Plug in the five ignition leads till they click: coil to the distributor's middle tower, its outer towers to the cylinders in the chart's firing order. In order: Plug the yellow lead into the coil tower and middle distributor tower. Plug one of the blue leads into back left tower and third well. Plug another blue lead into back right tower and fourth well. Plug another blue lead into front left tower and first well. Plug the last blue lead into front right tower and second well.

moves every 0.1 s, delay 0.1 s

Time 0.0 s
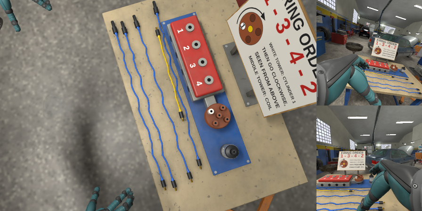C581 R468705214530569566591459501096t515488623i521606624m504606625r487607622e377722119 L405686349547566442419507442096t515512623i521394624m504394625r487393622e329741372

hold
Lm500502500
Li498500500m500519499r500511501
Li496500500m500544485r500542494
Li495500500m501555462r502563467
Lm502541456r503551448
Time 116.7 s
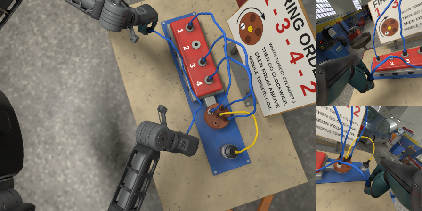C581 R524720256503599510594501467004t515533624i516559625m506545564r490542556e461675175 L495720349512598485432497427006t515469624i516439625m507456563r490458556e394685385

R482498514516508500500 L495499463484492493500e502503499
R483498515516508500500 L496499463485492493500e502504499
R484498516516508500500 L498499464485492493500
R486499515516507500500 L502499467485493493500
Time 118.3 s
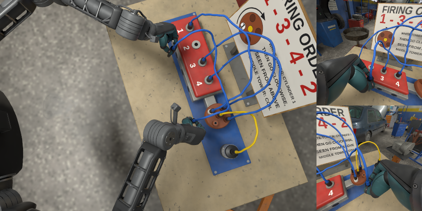C581 R539723270513587547588512454004t516533624i516559625m506545563r490543556e464683180 L521723340536584459442486420007t516469624i516439625m507455563r490457555e406692375

R541522498503500491500 L540517527503500491500
R536524500503501491500 L537520523503499491500
R527520501503501491500 L528518517503499491500
R518517502502500492500 L520516510502500492500
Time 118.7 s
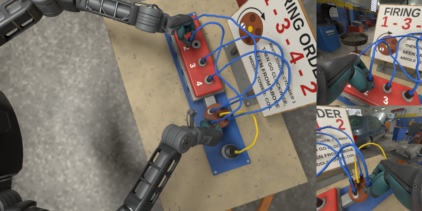C581 R556733269524583550589503454004t516533624i516559625m506545563r490543556e466689185 L538730351546581463441496419007t516469624i516439625m507455563r490457555e412698369

R512512502502500494500t503527489 L512513505502500494500
R507508502502500496500 L508509502501500495500
R504504502 L504504501
R501502501500500499500
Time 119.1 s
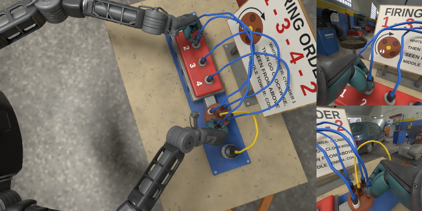C581 R560737270529580553589498454004t516533624i516559625m506545563r490543556e466692186 L542735354552578464441502420007t516469624i516439625m507455563r490457555e413701367

hold
L501499500501499500500
hold
L500500500500500500500
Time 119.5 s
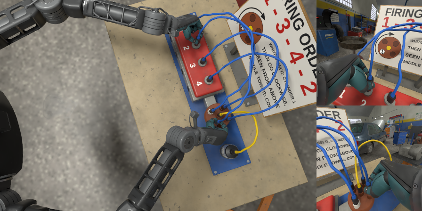C581 R560737270530580552589497454004t516533624i516559625m506545563r490543556e466692186 L543735354552578465441503419007t516469624i516439625m507455563r490457555e413701367

L500500500
hold
hold
R501499500
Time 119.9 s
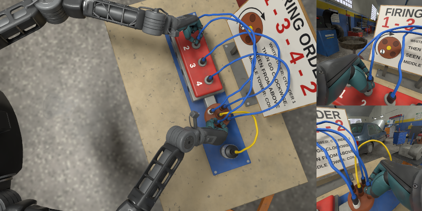C581 R560737270530580552589497454004t516533624i516559625m506545563r490543556e466692186 L543735354552578465441503419007t516469624i516439625m507455563r490457555e413701367

hold
hold
hold
hold
hold
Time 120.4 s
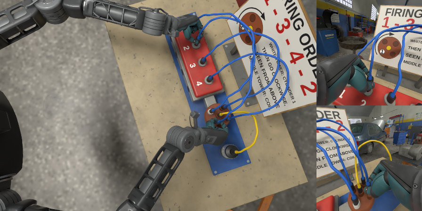C581 R561737270530580552589497454004t516533624i516559625m506545563r490543556e466692186 L543735354552578465441503419007t516469624i516439625m507455563r490457555e413701367

hold
hold
Rt502527489
hold
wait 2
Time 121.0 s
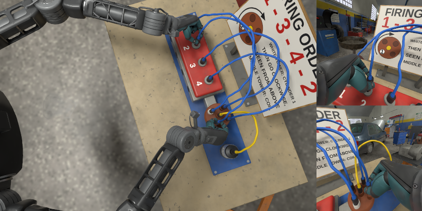C581 R561737270530580552589497454004t515533624i516559625m506545563r490543556e466692186 L543735354552578465441503419007t516469624i516439625m507455563r490457555e413701367

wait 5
R500501500 L500502503
R499503500 L500504505
R499503500 L500504505
R500502500 L500502502
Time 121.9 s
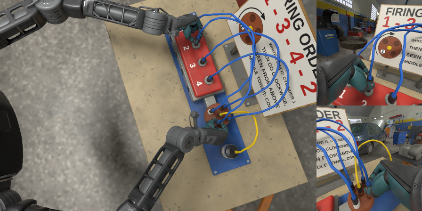C581 R560738270530580552589497454004t515533624i516559625m506545563r490543556e466692186 L543736355552578465441503419007t515469624i516439625m507455563r490457555e413701367

L500501501
hold
hold
hold
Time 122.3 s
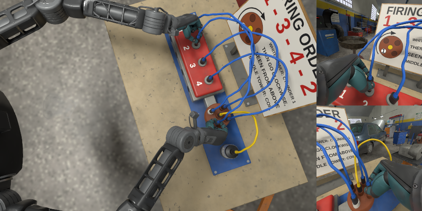C581 R560738270530580552589497454004t515533624i516559625m506545563r490543556e466692186 L542737355552578465441503419007t515469624i516439625m507455563r490457555e412702367

hold
hold
R500502501 L500501500
R499504501 L500503500
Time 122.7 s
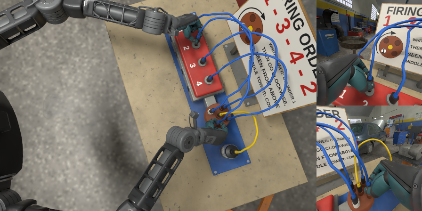C581 R560739271530580552589497454004t515533624i516559625m506545563r490543556e466692186 L542737355552578465441503419007t515469624i516439625m507455563r490457555e412702367

R499505500 L500505500
R500504500 L501504500
R501503500 L501503499
R500503500 L500503500e500497501
